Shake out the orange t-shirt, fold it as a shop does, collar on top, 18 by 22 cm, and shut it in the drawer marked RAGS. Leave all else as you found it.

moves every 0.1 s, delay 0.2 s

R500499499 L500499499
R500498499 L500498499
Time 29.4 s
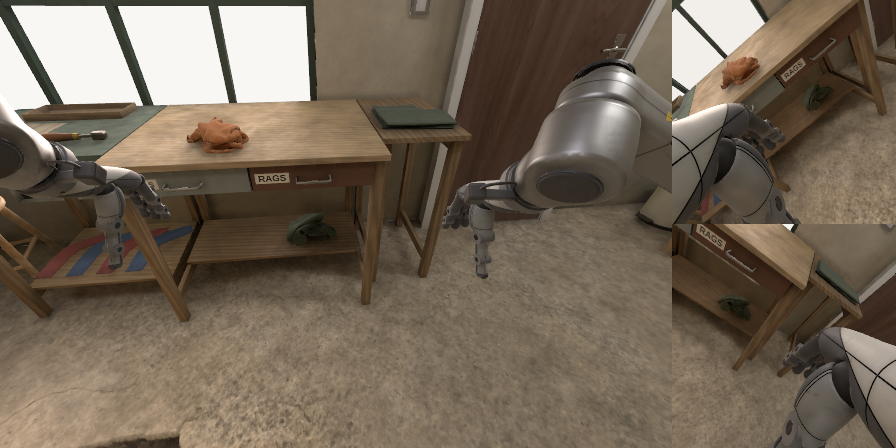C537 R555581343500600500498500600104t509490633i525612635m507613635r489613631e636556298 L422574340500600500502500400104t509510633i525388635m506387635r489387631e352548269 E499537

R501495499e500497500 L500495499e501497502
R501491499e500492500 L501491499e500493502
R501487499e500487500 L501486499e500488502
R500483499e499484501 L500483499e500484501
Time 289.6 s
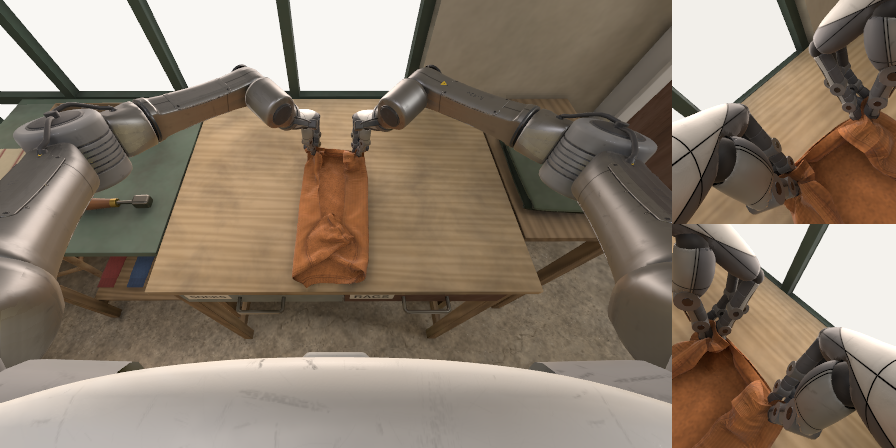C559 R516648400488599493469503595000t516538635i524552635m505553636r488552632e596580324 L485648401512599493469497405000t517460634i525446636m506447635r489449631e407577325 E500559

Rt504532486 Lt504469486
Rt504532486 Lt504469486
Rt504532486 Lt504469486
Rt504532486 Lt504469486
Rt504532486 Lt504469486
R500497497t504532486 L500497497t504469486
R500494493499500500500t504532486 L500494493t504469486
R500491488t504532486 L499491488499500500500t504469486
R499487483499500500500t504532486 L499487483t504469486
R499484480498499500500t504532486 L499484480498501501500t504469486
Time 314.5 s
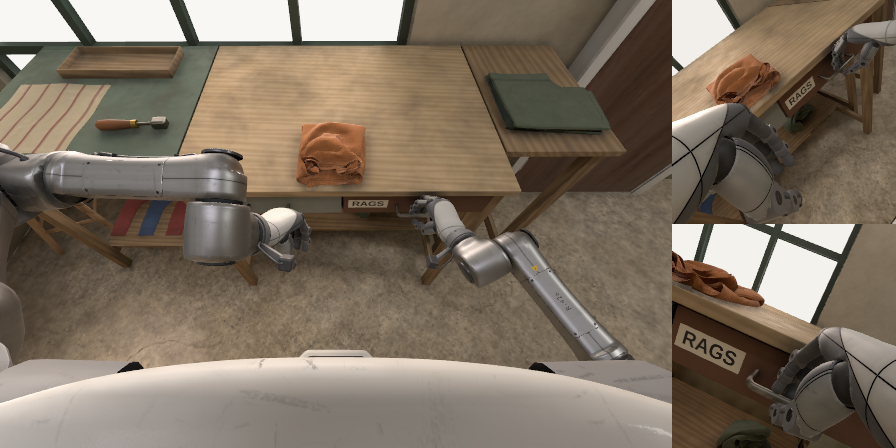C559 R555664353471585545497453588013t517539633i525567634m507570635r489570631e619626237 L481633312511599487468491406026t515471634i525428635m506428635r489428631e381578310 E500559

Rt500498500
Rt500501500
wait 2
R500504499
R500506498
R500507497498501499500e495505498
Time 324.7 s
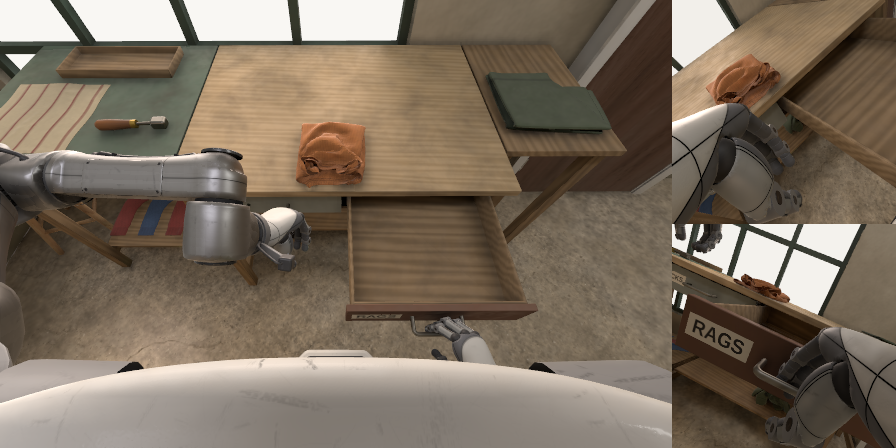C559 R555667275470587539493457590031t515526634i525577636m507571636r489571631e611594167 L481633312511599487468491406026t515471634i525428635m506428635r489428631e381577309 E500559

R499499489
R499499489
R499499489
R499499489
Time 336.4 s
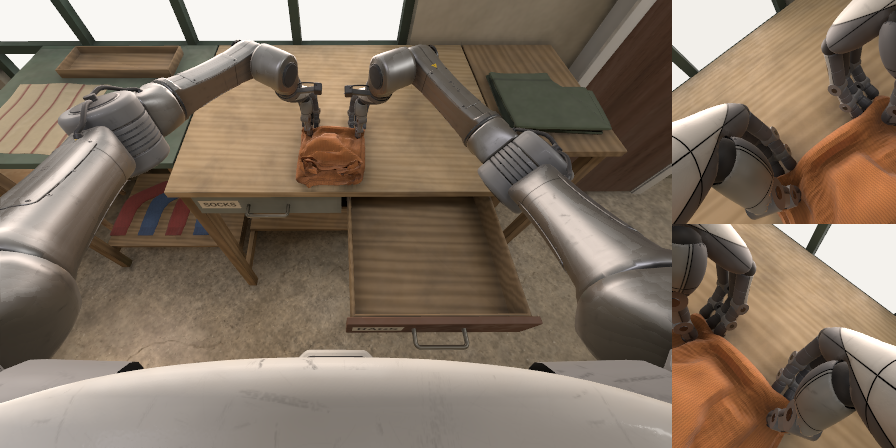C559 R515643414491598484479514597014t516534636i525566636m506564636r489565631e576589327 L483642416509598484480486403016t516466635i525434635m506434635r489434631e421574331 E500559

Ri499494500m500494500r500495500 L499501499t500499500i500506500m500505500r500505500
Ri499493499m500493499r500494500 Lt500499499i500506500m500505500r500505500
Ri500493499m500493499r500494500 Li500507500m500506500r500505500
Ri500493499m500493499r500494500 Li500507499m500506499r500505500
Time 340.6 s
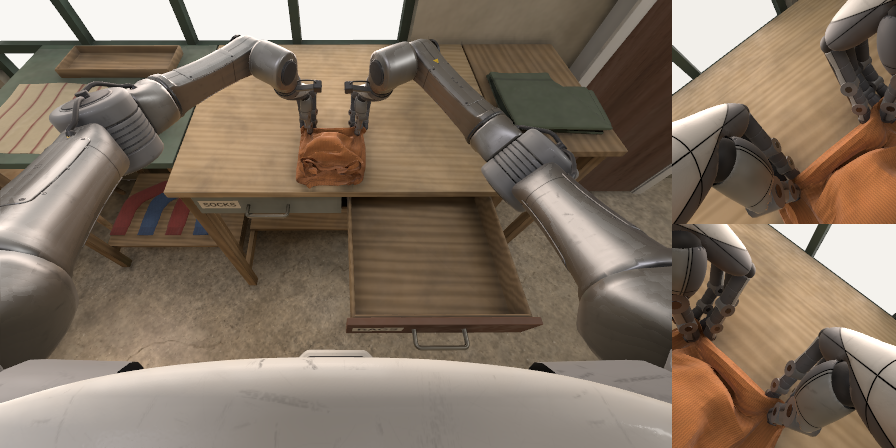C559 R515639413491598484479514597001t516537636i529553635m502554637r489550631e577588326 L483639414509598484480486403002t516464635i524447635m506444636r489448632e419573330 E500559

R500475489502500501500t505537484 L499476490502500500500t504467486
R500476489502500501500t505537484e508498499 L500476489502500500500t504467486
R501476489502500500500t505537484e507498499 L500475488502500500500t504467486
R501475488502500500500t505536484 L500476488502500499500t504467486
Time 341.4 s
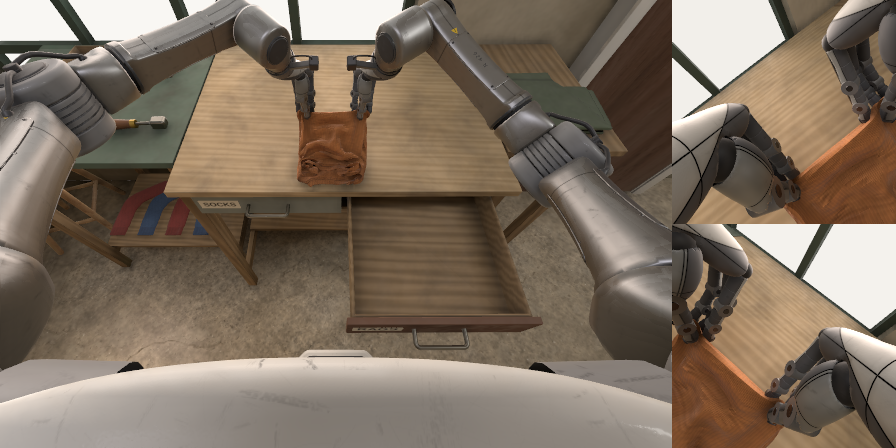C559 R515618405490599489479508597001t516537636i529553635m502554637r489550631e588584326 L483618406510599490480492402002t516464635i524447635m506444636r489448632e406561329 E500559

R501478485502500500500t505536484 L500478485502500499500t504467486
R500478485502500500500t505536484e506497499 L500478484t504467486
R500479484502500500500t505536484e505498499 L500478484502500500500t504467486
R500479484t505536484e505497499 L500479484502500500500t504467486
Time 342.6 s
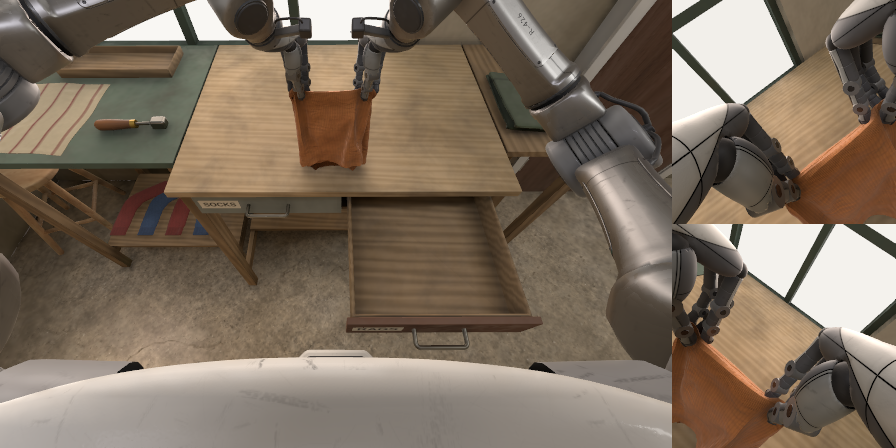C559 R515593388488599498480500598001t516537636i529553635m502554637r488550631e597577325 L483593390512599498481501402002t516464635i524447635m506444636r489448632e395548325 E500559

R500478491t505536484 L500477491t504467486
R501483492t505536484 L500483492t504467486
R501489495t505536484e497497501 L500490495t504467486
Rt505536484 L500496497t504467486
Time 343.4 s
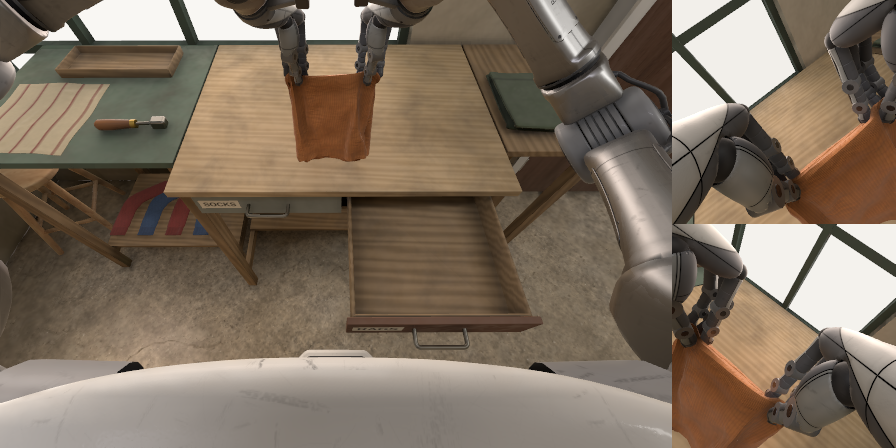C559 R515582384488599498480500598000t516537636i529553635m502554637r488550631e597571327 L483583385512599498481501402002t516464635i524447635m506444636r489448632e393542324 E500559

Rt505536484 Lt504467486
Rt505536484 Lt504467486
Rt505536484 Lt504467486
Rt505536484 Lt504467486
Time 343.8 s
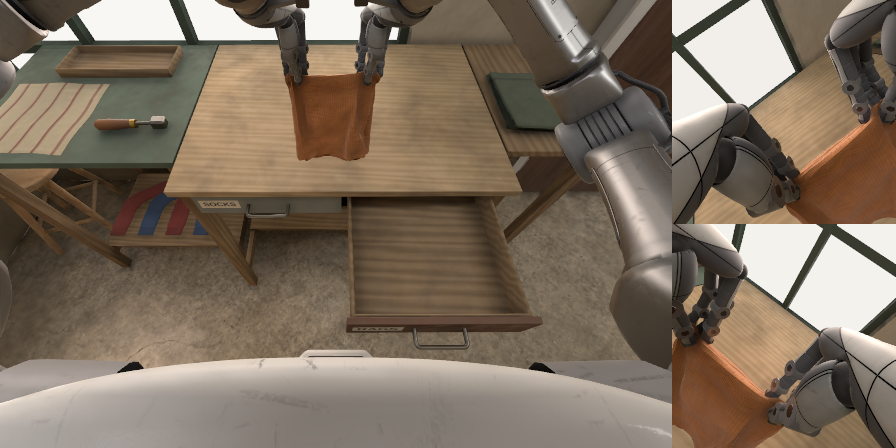C559 R515582384488599498480500598000t516537636i529553635m502554637r488550631e597571327 L483583385512599498481501402002t516464635i524447635m506444636r489448632e393542324 E500559

Rt505536484 Lt504467486
Rt505536484 Lt504467486
Rt505536484 Lt504467486
Rt505536484 Lt504467486
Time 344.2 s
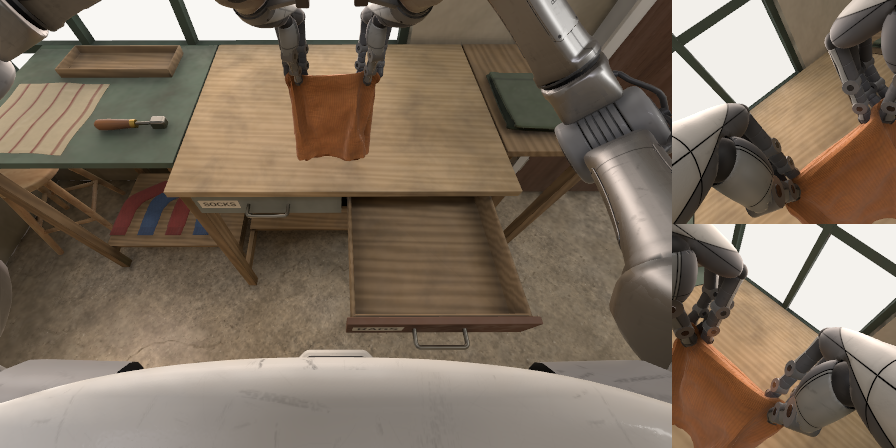C559 R515582384488599498480500598000t516537636i529553635m502555637r488550631e597571327 L483583385512599498481501402002t516464635i524447635m506444636r489448632e393542324 E500559

Rt505536484 Lt504467486
Rt505536484 Lt504467486
Rt505536484 Lt504467486
Rt505536484 Lt504467486 B499498500
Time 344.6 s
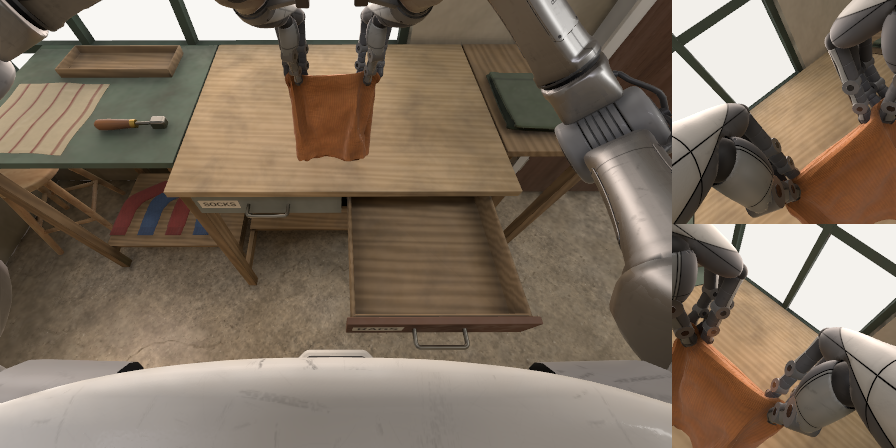C559 R515582384488599498480500598000t516537636i529553635m502555637r488550631e597571327 L483583385512599498481501402002t516464635i524447635m506444636r489448632e393542324 E500559

Rt505536484 Lt504467486 B495491500
Rt505536484 Lt504467486 B488479500
Rt505536484 Lt504467486 B481467500
Rt505536484 Lt504467486 B476457499
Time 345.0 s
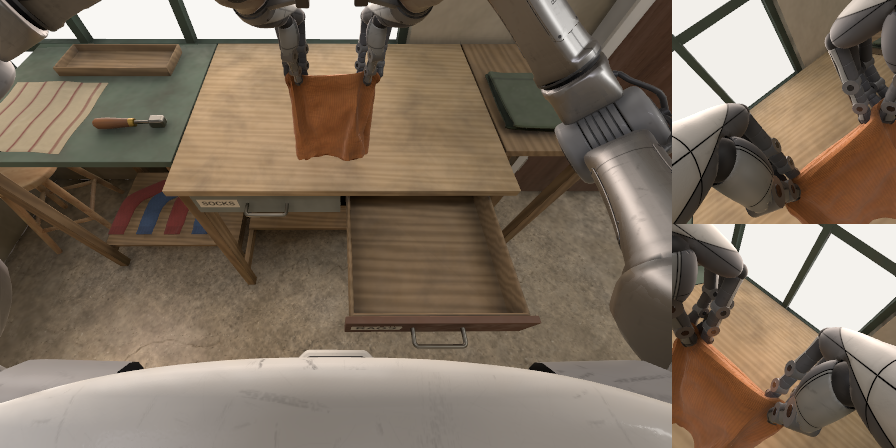C559 R516582384488599497480500598000t516537636i529553635m502555637r488550631e598571327 L483583385512599498481501402002t516464635i524447635m506444636r489448632e394542324 E500559

Rt505536484 Lt504467486 B472450499
Rt505536484 Lt504467486 B469445499
Rt505536484 Lt504467486 B468442500
Rt505536484 Lt504467486 B468442499
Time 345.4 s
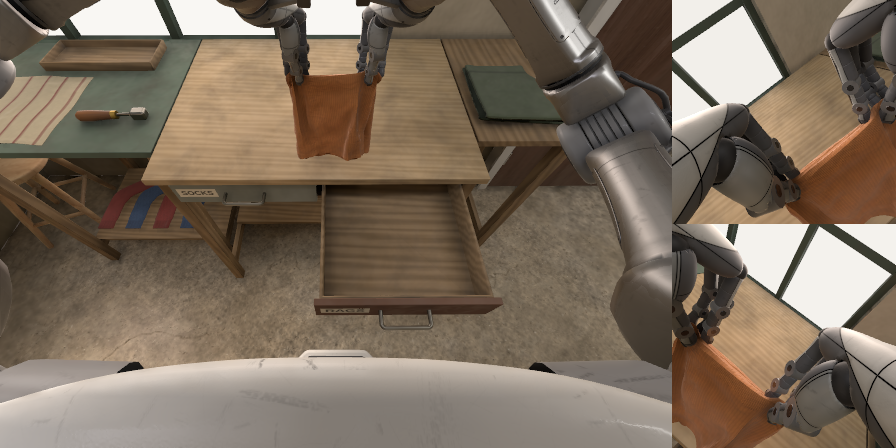C559 R515582384488599498480500598000t516537636i529553635m502555637r488550631e597571327 L483582385512599499481501402002t516464635i524447635m506444636r489448632e393542324 E500559

Rt505536484 Lt504467486 B469446499
Rt505536484 Lt504467486 B472451499
Rt505536484 Lt504467486 B476458500
Rt505536484 Lt504467486 B482468500
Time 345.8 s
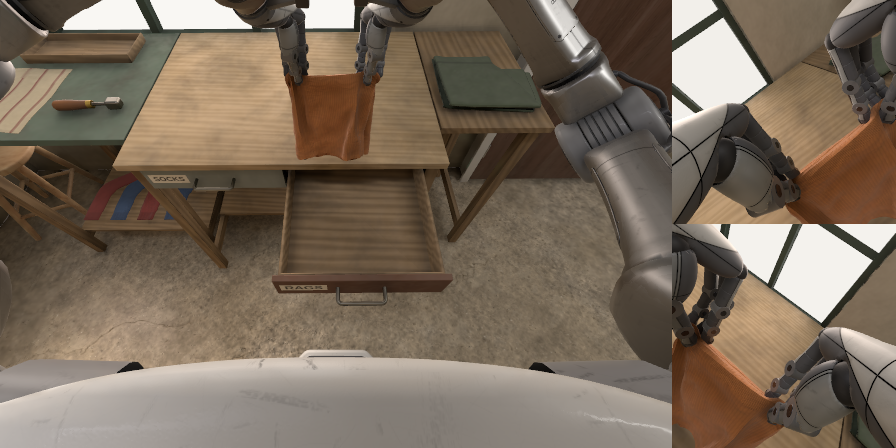C559 R515582384488599498480500598000t516537636i529553635m502555637r488550631e594571329 L483583385511599499481501402002t516464635i524447635m506444636r489448632e390542326 E500559

Rt505536484 Lt504467486 B488480499
Rt505536484 Lt504467486 B495491499
Rt505536484 Lt504467486
Rt505536484 Lt504467486
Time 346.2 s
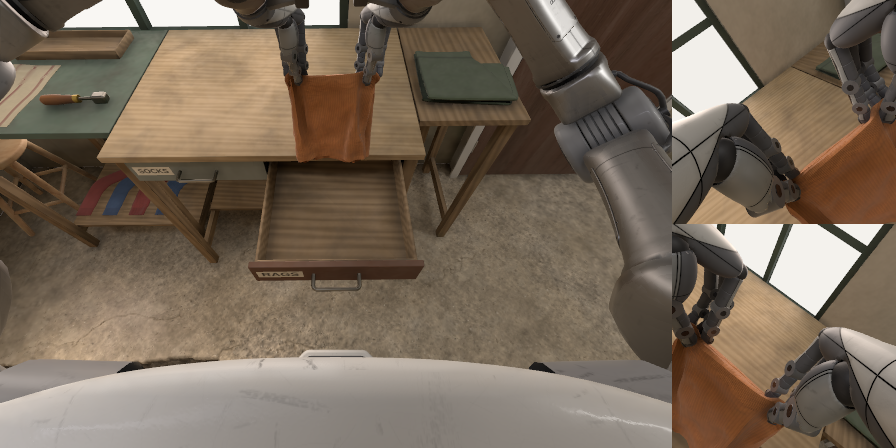C559 R515582384487599498480500598000t516537636i529553635m502555637r488550631e595571328 L482582386511599499481501402002t516464635i524447635m506444636r489448632e391542325 E500559

Rt505536484 Lt504467486
Rt505536484 Lt504467486
Rt505536484 Lt504467486
Rt505536484 Lt504467486
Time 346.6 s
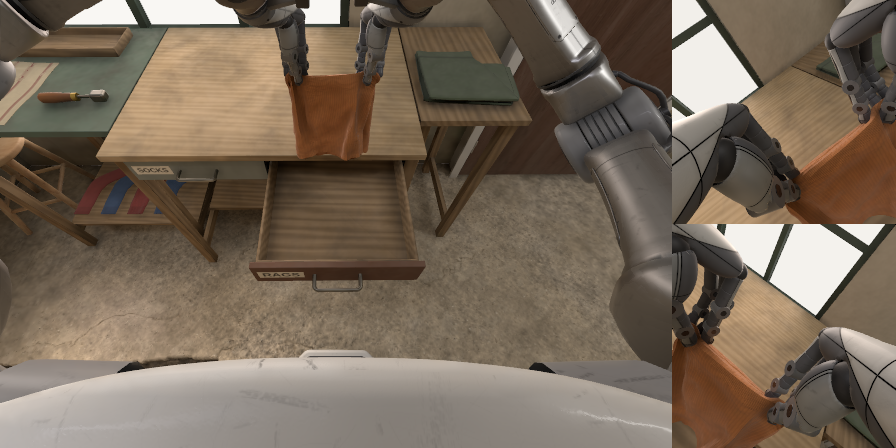C559 R515582384488599498480500598000t516537636i529553635m502555637r488550631e597571327 L483583385512599498481501402002t516464635i524447635m506444636r489448632e394542324 E500559

Rt505536484 Lt504467486
Rt505536484 Lt504467486
Rt505536484 Lt504467486
Rt505536484 Lt504467486
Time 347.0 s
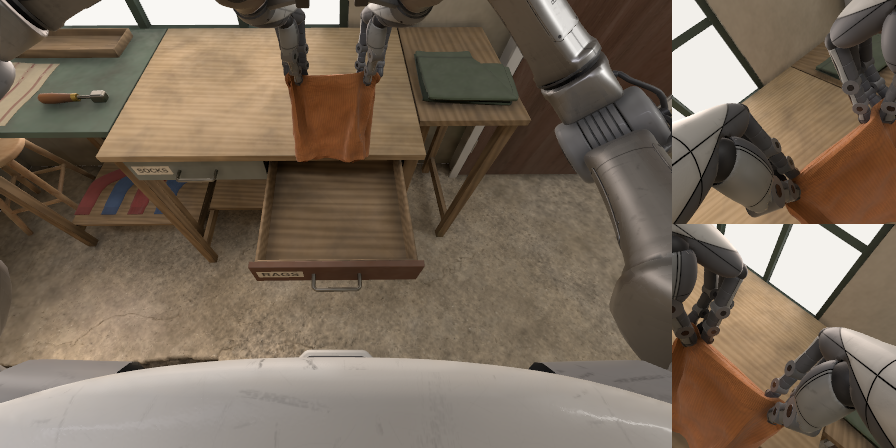C559 R515582384488599498480500598000t516537636i529553635m502555637r488550631e597571327 L483583385512599499481501402002t516464635i524447635m506444636r489448632e393542324 E500559

Rt505536484 Lt504467486
Rt505536484 Lt504467486
Rt505536484 Lt504467486
Rt505536484 Lt504468486
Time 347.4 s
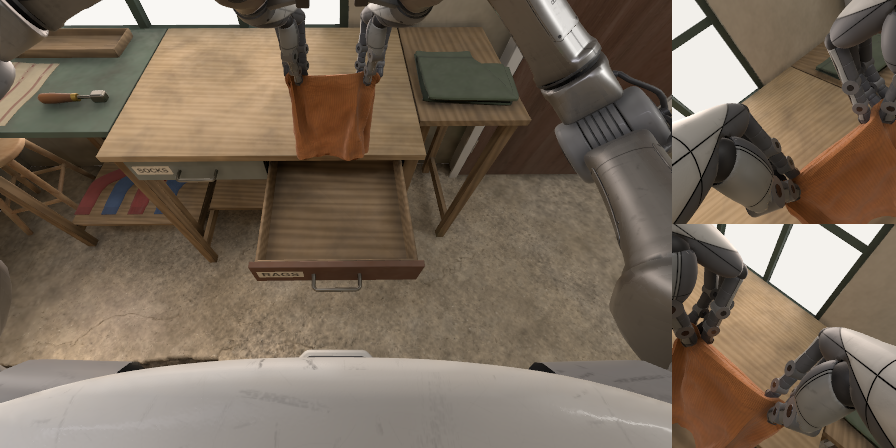C559 R515582384488599498480500598000t516537636i529553635m502555637r488550631e597571327 L483583385512599498481501402002t516464635i524447635m506444636r489448632e393542324 E500559

Rt505536484 Lt504468486
Rt505536484 Lt504467486
Rt505536484 Lt504468486
Rt505536484 Lt504468486
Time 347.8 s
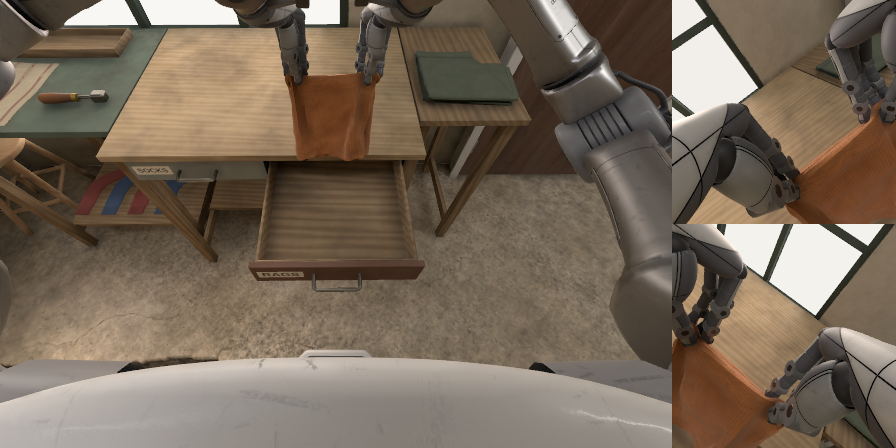C559 R515582384488599498480500598000t516537636i529553635m502555637r488550631e597571327 L483583385512599498481501402002t516463635i524447635m506444636r489448632e393542324 E500559

Rt505536484 Lt504468486
Rt505536484 Lt504468486
Rt505536484 Lt504468486
Rt505536484 Lt504468486
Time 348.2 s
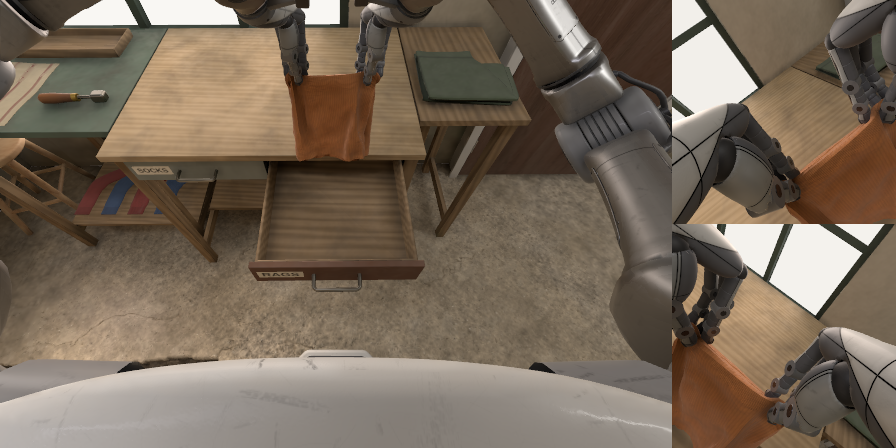C559 R515582384488599498480500598000t516537636i529553635m502555637r488550631e597571327 L483583385512599498481501402002t516463635i524447635m506444636r489448632e393542324 E500559

Rt505536484 Lt504468486
Rt505536484 Lt504468486
Rt505536484 Lt504468486
R500499501t505536484 L500499501t504468486
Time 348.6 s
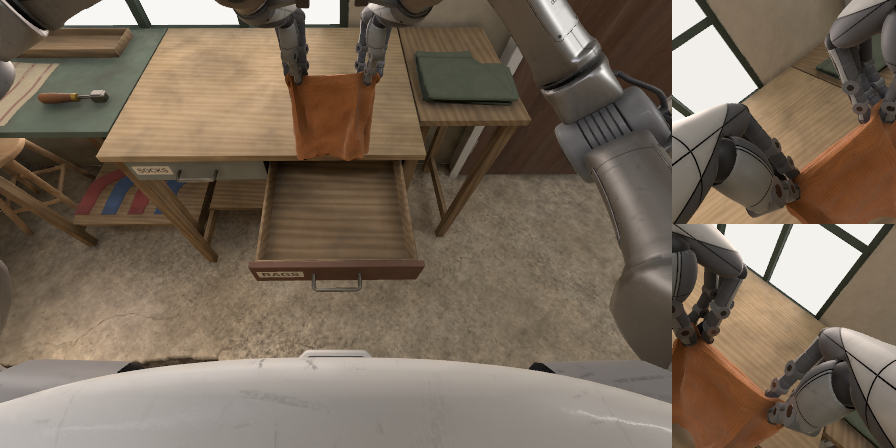C559 R515582384488599498480500598000t516537636i529553635m502555637r488550631e597571327 L483583385512599498481501402002t516463635i524447635m506444636r489448632e393542324 E500559

R501499506501500500500t505536484 L500499506501500500500t504468486
R501499513502501500500t505536484 L500499513502499500500t504468486
R501500519503501501500t505536484 L501500519502499499500t504468486
R501500522503501501500t505536484 L501500522503499499500t504468486
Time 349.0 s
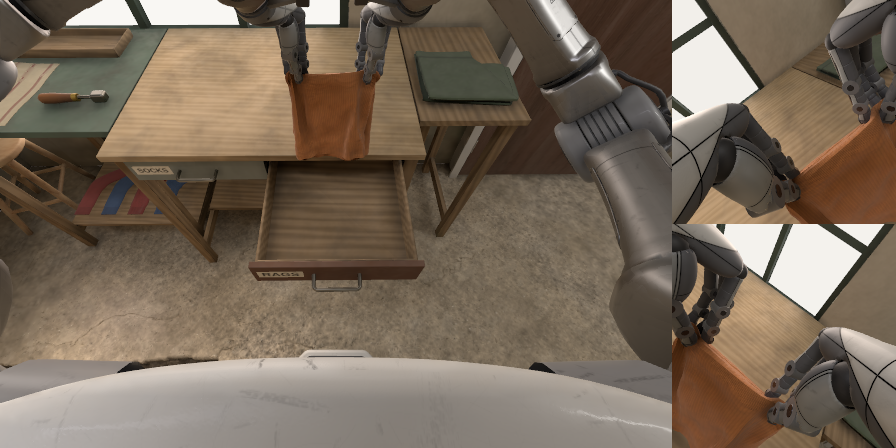C559 R515582386488599498480499598000t516537636i529553635m502555637r488550631e597571327 L483583387512599499481501402002t516463635i524447635m506444636r489448632e394542324 E500559

R501499524503501501500t505536484 L501500523503499499500t504468486
R501499524504501500500t505536484e491499504 L500499523503499500500t504468486
R501500523504501500500t505536484e491502503 L500499523503499500500t504468486
R501500523504501501500t505536484 L500499523504498499500t504468486
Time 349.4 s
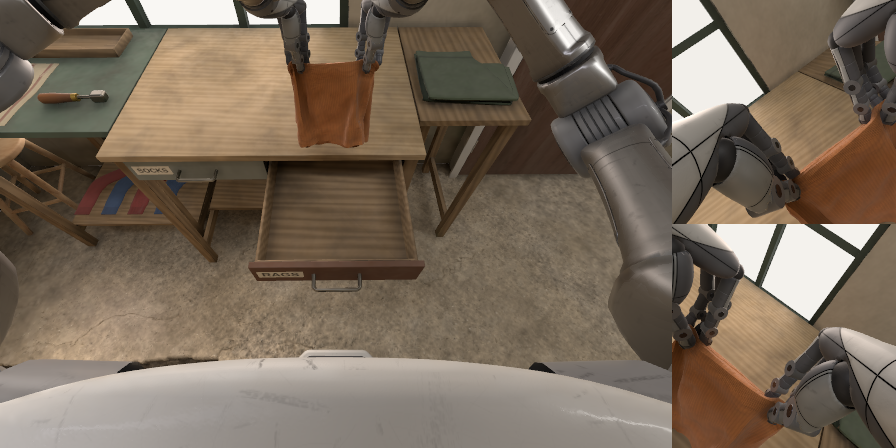C559 R516582397487599503482495598000t516537636i529553635m502555637r488550631e594570328 L483583398513599503483505402002t516463635i524447635m506444636r489448632e398543326 E500559

R501500523503501501500t505536484 L501499523t504468486
R501500523503501501500t505536484 L501500522503499499500t504468486
R500501523504501501500t505536484 L500501523504499499500t504468486
R500502523505501500500t505536484 L500502522505499499500t504468486
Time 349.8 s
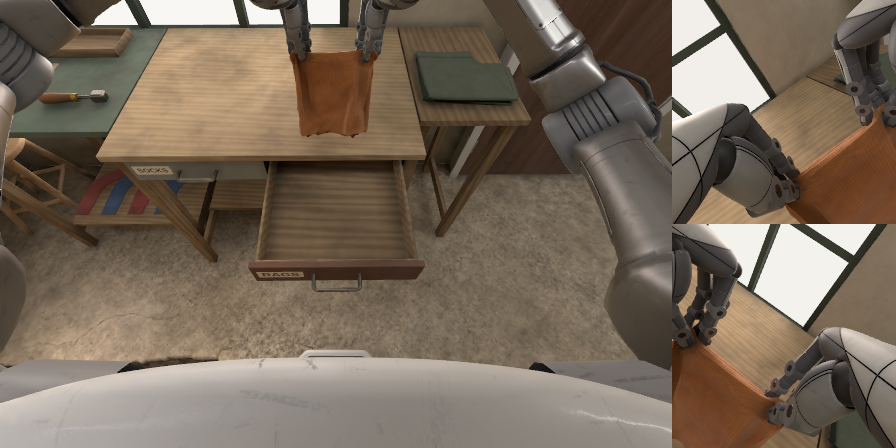C559 R516583406486599506483492598000t516537636i529553636m502555637r488550631e592569329 L483583407513599506484508402002t516463635i524447635m506444636r489448632e401544328 E500559

R500503522505501500500t505536484 L500503522505499500500t504468486
R501504522505501501500t505536484e488504503 L500504522505498500500t504468486
R500504522505501501500t505535484 L500504523505498499500t504468486
R500506522505502501500t505535484 L500505522505499499500t504468486
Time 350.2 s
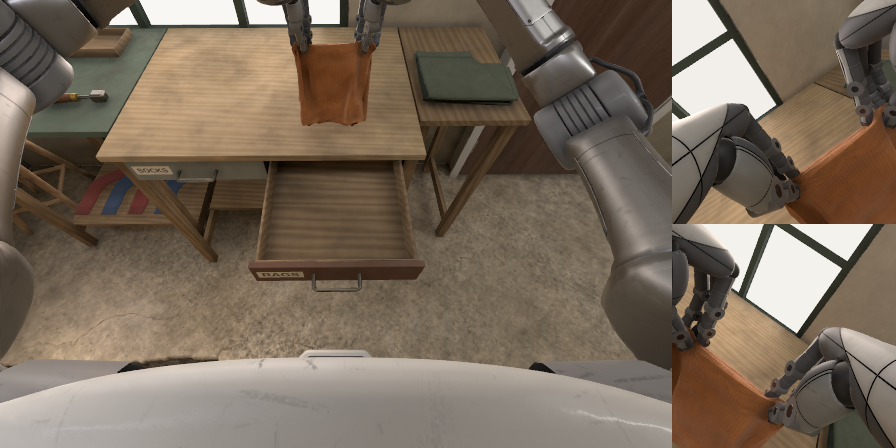C559 R516584416486598512484486598000t516538635i529553635m502555637r488550631e589568331 L483584417514598512486514402002t516463634i524447635m506444636r489448632e405545330 E500559

R500507519504502501500t505535484e494495503 L500507519504499499500t504468486
R500510514504501501500t504535485e497496502 L499511514504499499500t504468486
R501513509504501501500t504535485 L500515509504499500500t504468486
R500518502504500501500t504535485 L500517501504499500500t504468486
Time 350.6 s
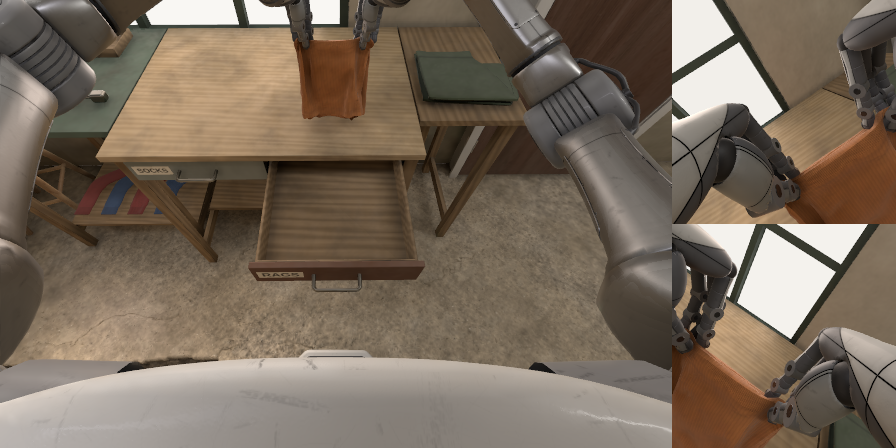C559 R516587426485597517486481597000t516538635i529553636m502555637r488550631e586568332 L483587427515597517488519403002t516463634i524447635m506444636r489448632e410548331 E500559

R500519495503500500500t504535485 L500518495t504468486
R500517488502500500500t504535485 L500517488502500499500t504468486
R500515483t504535485 L500515483t504468486
R501512480t504535485 L500512479501501500500t504468486
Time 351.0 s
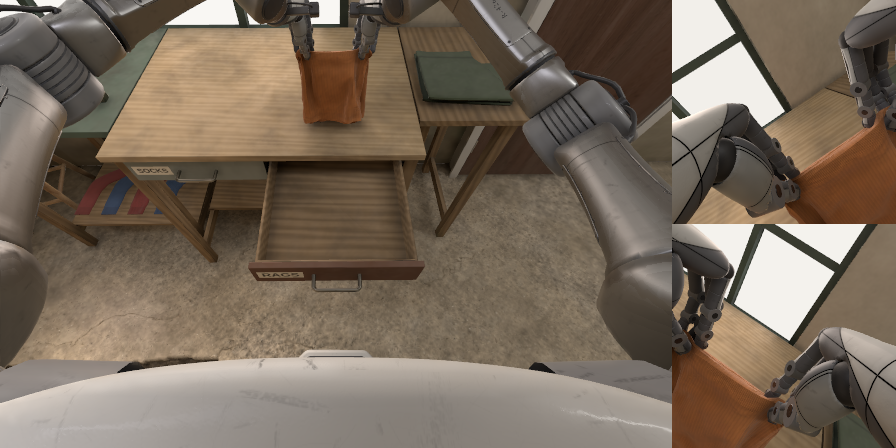C559 R515596426484596522486476596000t516538635i529553636m502555637r488550631e588573330 L483596427515596522488523403002t516463634i524447635m506444636r489448632e408553331 E500559

R501511477500499500500t504535485 L500511477t504468486
R500511476t504535485 L500510476t504468486e489510494
R500511477499499500500t504535485 L500510476499501500500t504468486
R500511477t504535485e507513492 L500511477t504468486
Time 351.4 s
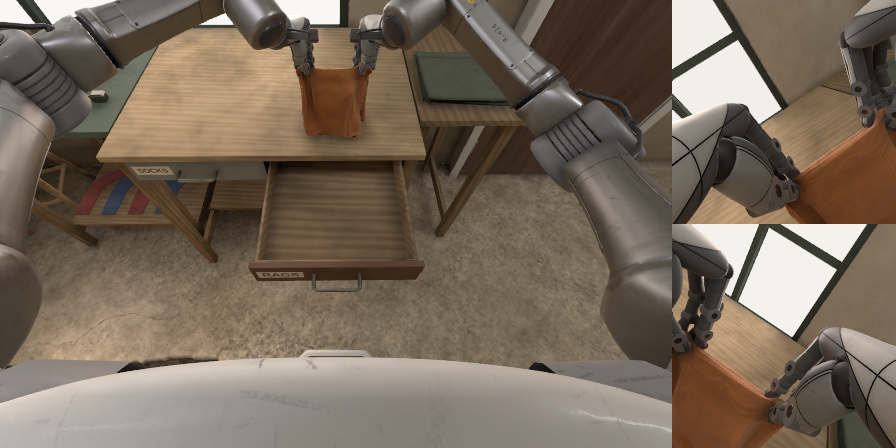C559 R516601418484596522486475596000t516538635i529553636m502555637r488550631e592577327 L483601420515596523488525404002t516463634i524447635m506444636r489448632e404555329 E500559

R500509476499499500500t504535485e507512492 L500510477498501500500t504468486
R500510476498499500500t504535485e507511492 L500510476t504468486
R501510477498499500500t504535485e507509493 L500509476498501501500t504468486
R500510477498499499500t504535485e507509493 L501510476t504468486
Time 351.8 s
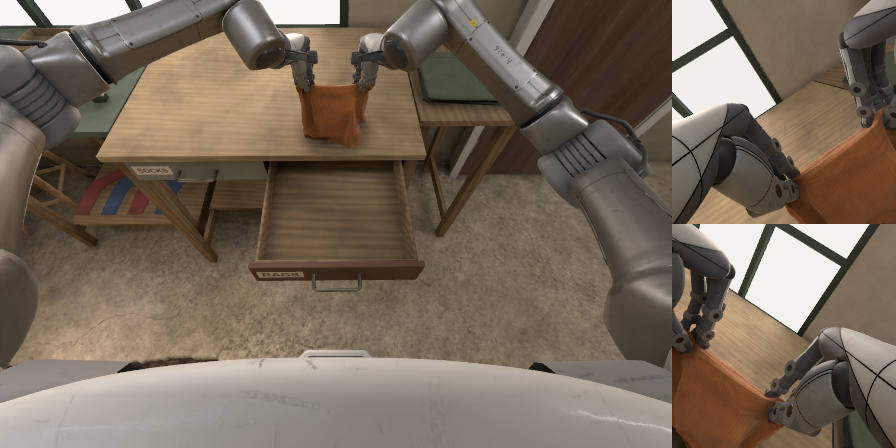C559 R516605409484596521485476596000t516538635i529553636m502555637r488550631e596582323 L483605410516597521487523404002t516463634i524447635m506444636r489448632e399558326 E500559

R500511477t504535485 L500511477498501500500t504468486
R500512478498499500500t504535485 L500512478t504468486
R500513479498498500500t504535485 L500513479498502500500t504468486
R501515480498498500500t504535485 L501515479498502500500t504468486
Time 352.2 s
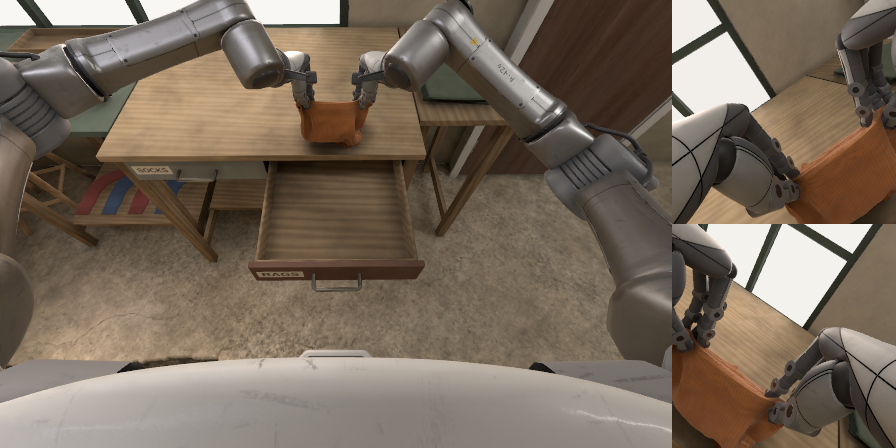C559 R516610399484597519483479596000t516538635i529553636m502555637r488550631e601586319 L483610400516597519485521403002t516463634i524447635m506444636r489448632e395560323 E500559

R501516481498498501500t504535485 L500516480498502500500t504468486
R500517481t504535485 L500516482t504468486
R500516481498498500500t504535485 L500517482498501500500t504468486
R500515483t504535485e503512491 L500515483498502500500t504468486
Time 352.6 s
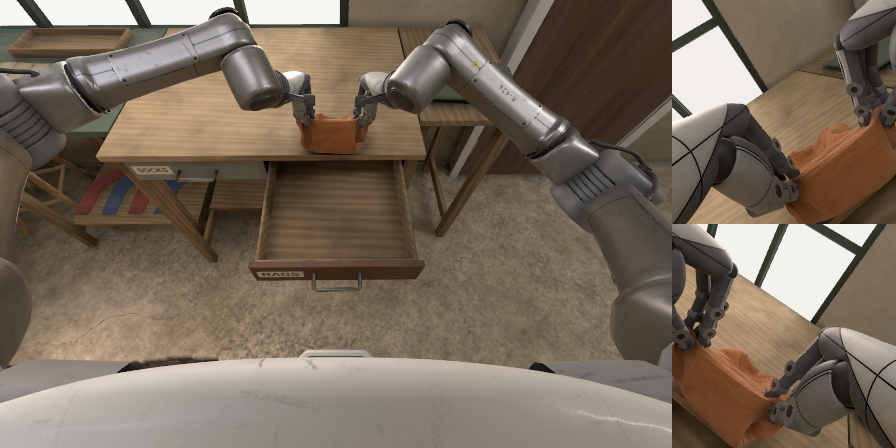C559 R516617391483597516481481596000t516538635i529553636m502555637r488550631e604590315 L484617392516597516483519403002t516463634i524447635m506444636r489448632e392564321 E500559

R500511487499499500500t504535485 L499512487t504468486
R500507491t504535485 L500507491t504468486
R500502496t504535485 L500502495t504468486
Rt504535485 Lt504468486
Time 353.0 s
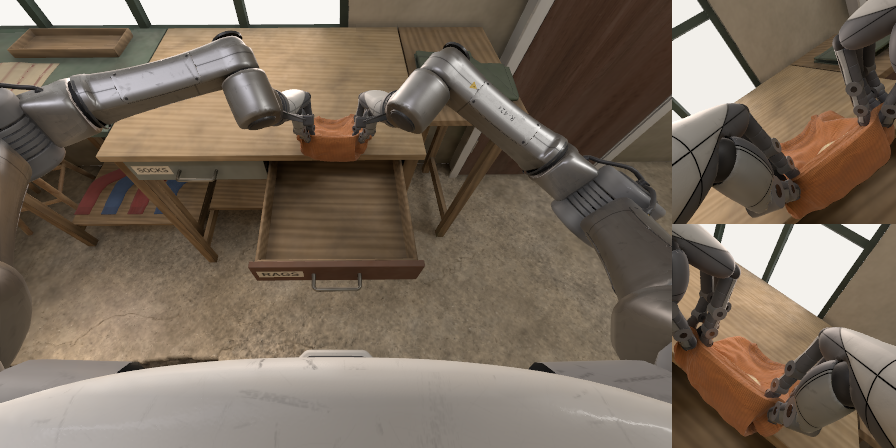C559 R516622386483597514480482596000t516538635i529553635m502555637r488550631e605593313 L484622387517598514481517403002t516463634i524447635m506444636r489448632e391566320 E500559

Rt504535485 Lt504468486
Rt504535485 Lt504468486
Rt504535485 Lt504468486
Rt504535485 L500500499t504468486
R500502497499499500500t504535485 L500502497t504468486
R500506494t504535485 L500506494499501500500t504468486
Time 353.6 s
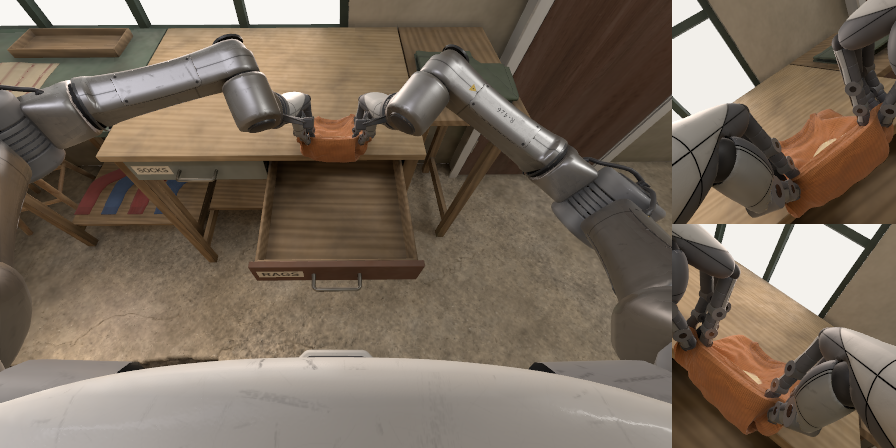C559 R516623386483598514480482596000t516538635i529553635m502555637r488550631e606594312 L484623387517598514481517403002t516463634i524447635m506444636r489448632e390566320 E500559

R501511490499499500500t504535485 L500510490498501500500t504468486
R501513488498499500500t504535485 L500513488498501500500t504468486
R500514487498499500500t504535485 L500515487498502500500t504468486
R500515486498498500500t504535485 L500515487498502500500t504468486
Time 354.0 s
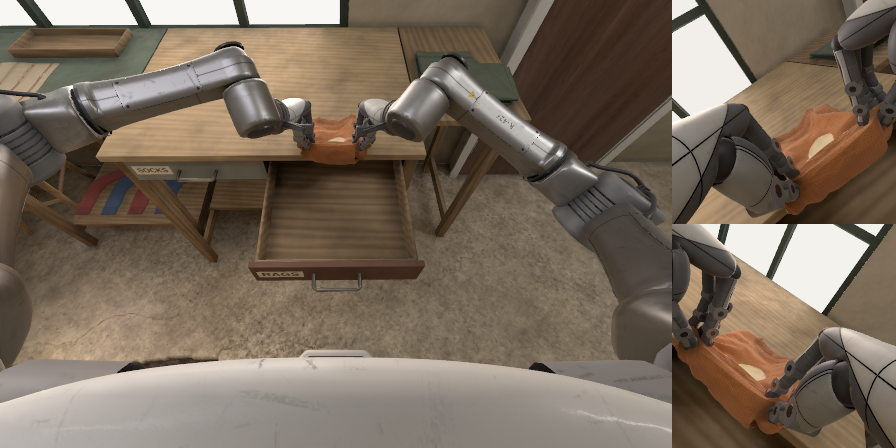C559 R516626383483598512478484596000t516538635i529553635m502555637r488550631e606595311 L484626384517598512480515403002t516463634i524447635m506444636r489448632e390568319 E500559

R500516486498498499500t504535485 L500515487498501500500t504468486
R500515487498499499500t504535485 L500515486498501500500t504468486
R500515487497499500500t504535485 L500515486498502500500t504468486
R500515486497498500500t504535485e500509492 L500515487498502501500t504468486
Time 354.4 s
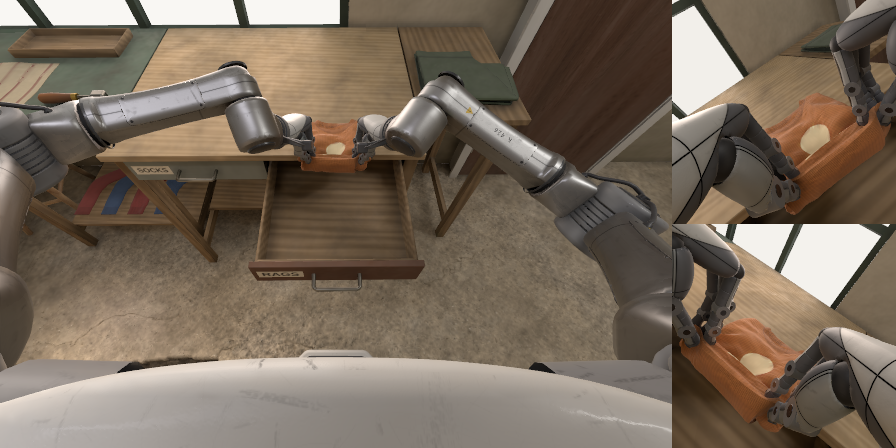C559 R516634377483598509476487596000t516538635i529553635m502555637r488550631e608598308 L484634378517598509478512403002t516463634i524447635m506444636r489448632e389572317 E500559

R500515487497498499500t504535485 L500516487497501501500t504468486
R500515487497498499500t504535485 L501515487497501501500t504468486
R501515487497498499500t504535485 L500515487497502501500t504468486
R501514487497498499500t504535485 L500515487497502501500t504468486
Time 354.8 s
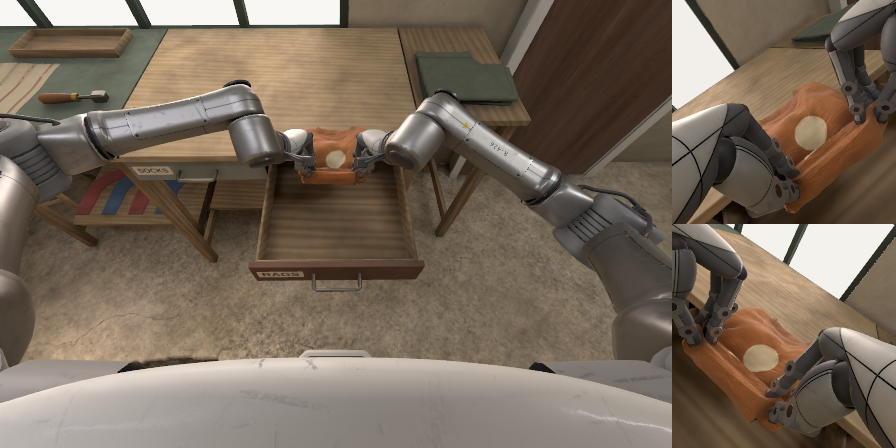C559 R516640373484599505474491596000t516538635i529553635m502555637r488550631e608601305 L484640374516599505476509403002t516463634i524447635m506444636r489448632e389574316 E500559

R500515487497499499500t504535485 L500515487497502501500t504468486
R500516487496499499500t504535485 L500515487497502501500t504468486
R500515486496498499500t504535485 L500514487496502501500t504468486
R500513486497498499500t504535485 L500514486496501501500t504468486
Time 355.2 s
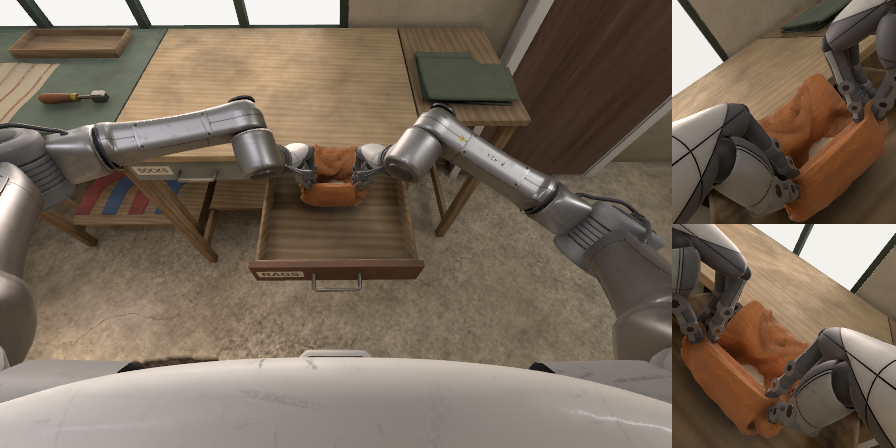C559 R516646367485599500472496596000t516538635i529553635m502554637r488550631e609603303 L484646369515599501473505404002t516463634i524447635m506444636r489448632e389577315 E500559

R500513486497498499500t504535485 L500513485496501501500t504468486
R500512485496498499500t504535485e499507494 L501512484496502501500t504468486
R500511483496499499500t504535485e500507494 L501511483496502500500t504468486
R500510482496499500500t504535485e501506494 L500510482496502500500t504468486
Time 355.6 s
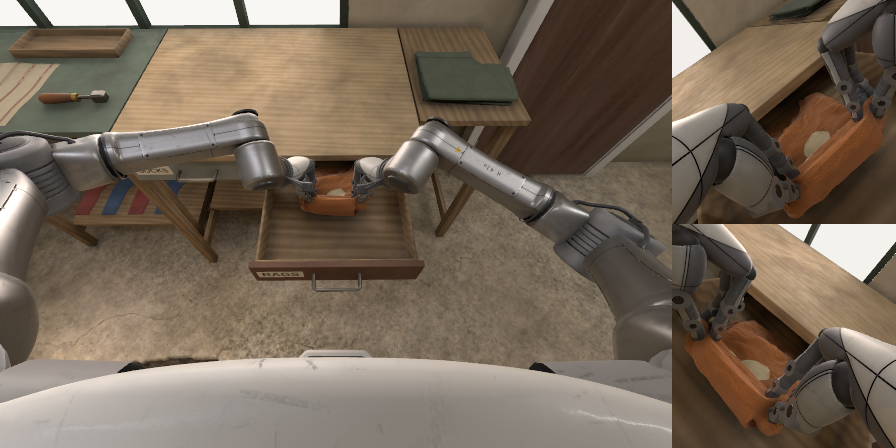C559 R516653362487599495469501595000t516538635i529553635m502554637r488550631e609605301 L484653363514599495471499404002t516463635i524447635m506444636r489448632e389579314 E500559

R500509482496499500500t504535485 L499509482496501501500t504468486
R500509482495498499500t504535485 L500509482496501501500t504468486
R501508482496498499500t504535485 L501509481496501501500t504468486
R501507482496499499500t504535485 L500507481496501500500t504468486
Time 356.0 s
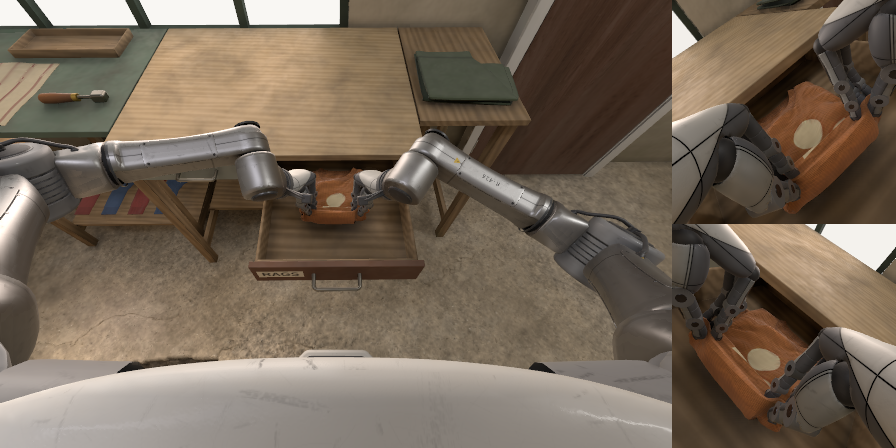C559 R516657354487599489468506594000t516538635i529553635m502554637r489550631e610607298 L484657356513599489469493405002t516463635i524447635m506444636r489448632e389581313 E500559

R500506481496499499500t504535485 L500505481496501501500t504468486
R499504480496499499500t504535485 L499504481497501501500t504468486
R500503479497499499500t504535485 L500504480497501501500t504468486
R500503479497500499500t504535485e501505493 L500503479497501501500t504468486e499506496
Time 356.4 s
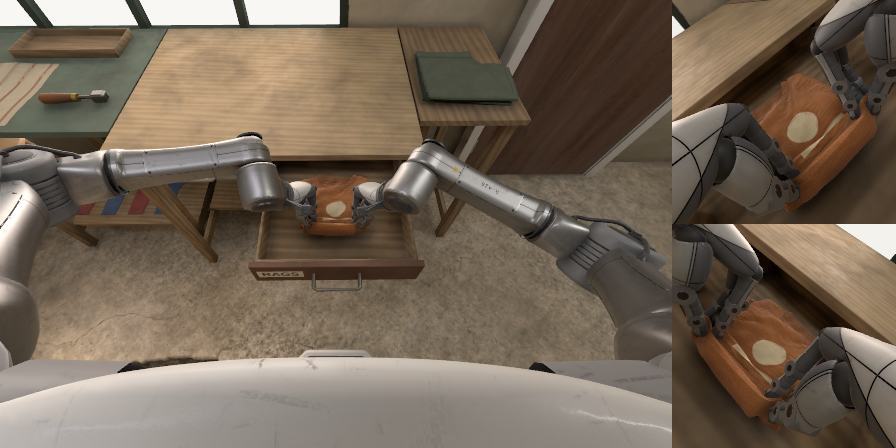C559 R516660346489598483466513593000t516538635i529553635m502554637r489550631e611608296 L484660347511598483468487406002t516463635i524447635m506444636r489448632e388583312 E500559

R500503479497500499500t504535485e500506493 L500502479497501501500t504468486e499506496
R500502480497499499500t504535485e501504495 L500502480497500501500t504468486
R501502484497499499500t504535485 L500502484497500501500t504468486
R500501488t504535485 L500501488t504468486
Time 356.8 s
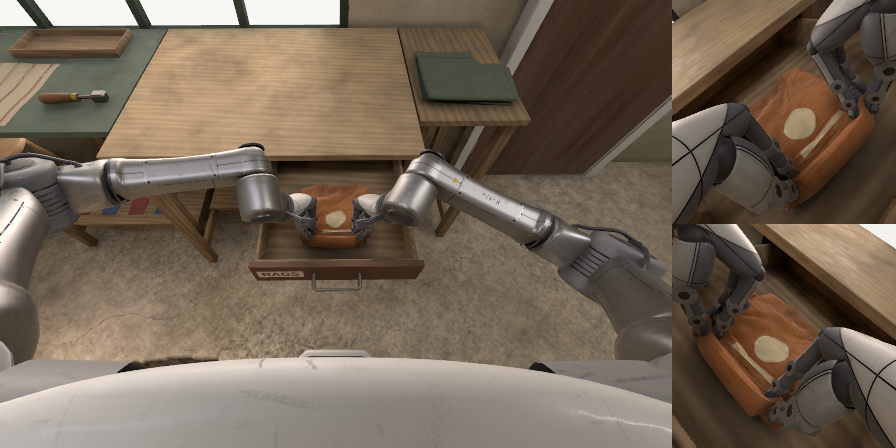C559 R516661339490597479466516593000t516538635i529553635m502554637r489550631e612610294 L484661340510597480467484407002t516464635i524447635m506444636r489448632e387585310 E500559

R500500493t504535485 L500500493t504468486
R500500497499500500500t504535485 Lt504468486
Rt504535485 Lt504468486
Rt504535485 Lt504468486
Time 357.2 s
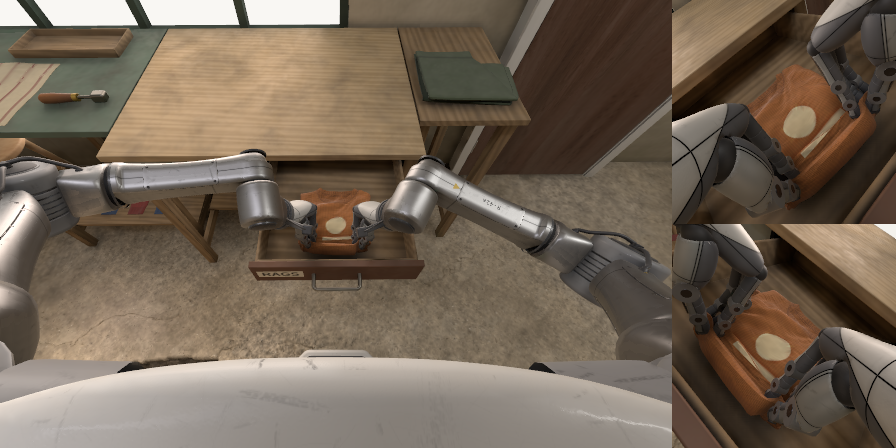C559 R516662334491597477466518592000t516538635i529553635m502554637r489550631e612611293 L484662336510597478468482407002t516464635i524447635m506444636r489448632e387586310 E500559

Rt504535485 Lt504468486
Rt504535485 Lt504468486
R500499498t504535485 L500500498t504468486
R500500497t504535485 L500501496499501501500t504468486
R500502496500500499500t504535485 L500502494t504468486
R501502495t504535485 L500502494t504468486
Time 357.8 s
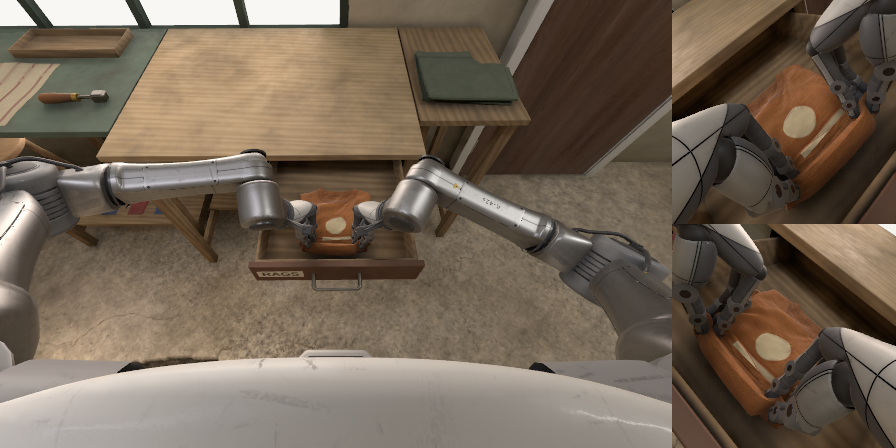C559 R516662334491597477466519592000t516538635i529553635m502554637r489550631e612611293 L484662336510597477468482407002t516464635i524447635m506444636r489448632e387586310 E500559

R500502495t504535485 L499502493t504468486
R500502495t504535485 L499502493t504468486
R500502495t504535485 L499503494t504468486
Rt504535485 L500502496t504468486
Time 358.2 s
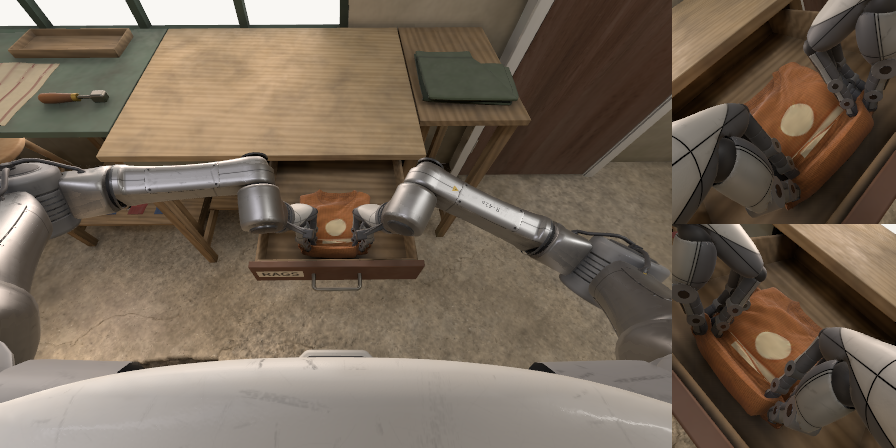C559 R516663333492597477466519592000t516538635i529553635m502554637r489550631e612611292 L484663333509597476467481408002t516464635i524447635m506444636r489448632e387587309 E500559

Rt504535485 Lt504468486
Rt504535485 Lt504468487
R500500499t504535485 Lt504468487
Rt504535485 Lt504467486
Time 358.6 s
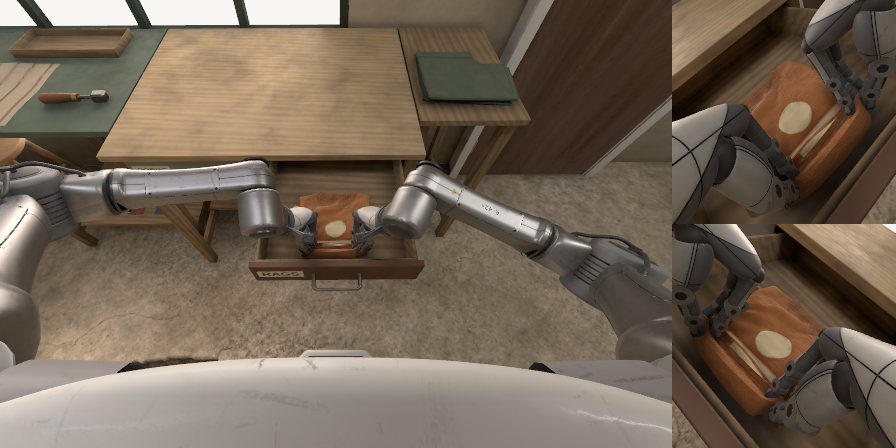C559 R516664332492597477466519592000t516538635i529553635m502554637r489550631e612611292 L484664332509597476467480408002t516464635i524447635m506444636r489448632e387588309 E500559

Rt504535485 Lt504467486
Rt504535485 Lt504467486
Rt504535485 Lt504467486
Rt504535485 Lt504467486
R501500499501500500500t504532487i492486494m504489494r500503500 Lt503471489i497515493m500509496r500499500
Rt502517493i495497498m504499497r500509501 Lt502483494i500501499m501500498r500492500
Rt500500498i499508500m503510499r500513501 Lt500498498i501490500m501490499r500487500
R500499499t499493499i503510500m501513499r500513500 Lt499505500i502487500m500489500r500485500
Rt499492500i501515500m501512499r500510499 Lt499508501i501485500m500490500r500492500
